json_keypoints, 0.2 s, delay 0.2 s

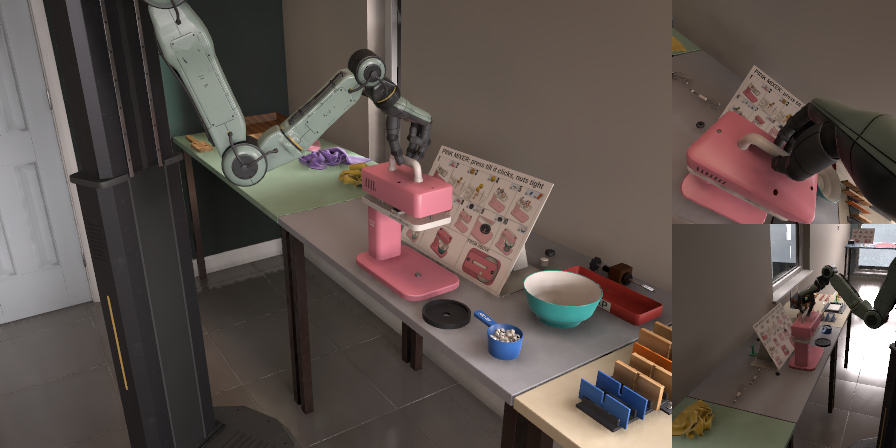R 441 376 1119, 0 1 -100, 51 86 1, 13, tips 20 38 149, 31 70 150, 8 71 150, -14 52 67. Base. Camera 1038 -949 1549, -48 79 -39, 86 51 -3
{"arm": {"points": [440.9, 374.7, 1238.6, 432.2, 361.5, 1118.5, 448.9, 389.8, 1118.7], "thumb": [20.3, 38.4, 149.1], "index": [31.0, 70.0, 150.2], "middle": [8.3, 70.7, 149.7], "ring": [-14.2, 51.6, 67.1]}, "base": [0.0, 0.0, 0.000]}

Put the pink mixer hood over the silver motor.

{"arm": {"points": [440.9, 374.5, 1233.1, 435.5, 366.9, 1113.1, 445.7, 384.1, 1113.2], "thumb": [22.7, 54.4, 144.6], "index": [29.6, 61.3, 147.1], "middle": [8.2, 65.5, 147.1], "ring": [-14.3, 51.7, 67.0]}}
